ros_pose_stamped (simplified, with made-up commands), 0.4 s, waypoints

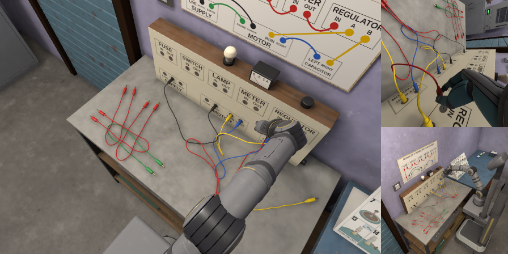R 633 -2 997, 59 -22 -78, 2 96 -26, 1, tips 13 31 104, 15 51 106, 6 38 53. Base. Camera 143 -58 1739, 40 32 -86, 62 -79 0
pose: {position: {x: 0.6328, y: -0.0018, z: 0.9967}, orientation: {x: -0.034, y: 0.942, z: -0.130, w: 0.308}}
gripper: {position: 0.0010}
thumb: {thumb_x: 0.0126, thumb_y: 0.0308, thumb_z: 0.1043}
index: {index_x: 0.0146, index_y: 0.0506, index_z: 0.1062}
middle: {middle_x: 0.0056, middle_y: 0.0382, middle_z: 0.0527}
base: {forward: 0.0000, left: 0.0000, turn_left: 0.000}

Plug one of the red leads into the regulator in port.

pose: {position: {x: 0.6362, y: -0.0027, z: 0.9935}, orientation: {x: -0.039, y: 0.942, z: -0.127, w: 0.309}}
gripper: {position: 0.0000}
thumb: {thumb_x: 0.0146, thumb_y: 0.0373, thumb_z: 0.1023}
index: {index_x: 0.0146, index_y: 0.0426, index_z: 0.1032}
middle: {middle_x: 0.0056, middle_y: 0.0372, middle_z: 0.0542}
base: {forward: 0.0000, left: 0.0005, turn_left: 0.001}
